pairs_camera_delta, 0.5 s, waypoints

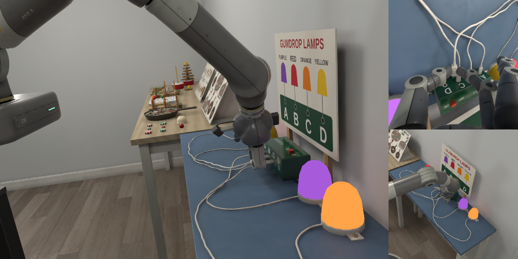R 168 82 935, 16 72 67, -11 -67 74, 7, tips 0 -14 174, 30 99 175, 0 16 177, -30 106 172. Camera 400, -12 -96 -25

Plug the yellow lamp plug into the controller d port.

position x=+28 y=+20 z=-11 rotation rx=+2.1 ry=-0.3 rz=+0.3 grip=-6 thumb thumb_x=+0 thumb_y=+26 thumb_z=-14 index index_x=+0 index_y=+0 index_z=+0 middle middle_x=+0 middle_y=-42 middle_z=-25 ring ring_x=+0 ring_y=+4 ring_z=-3
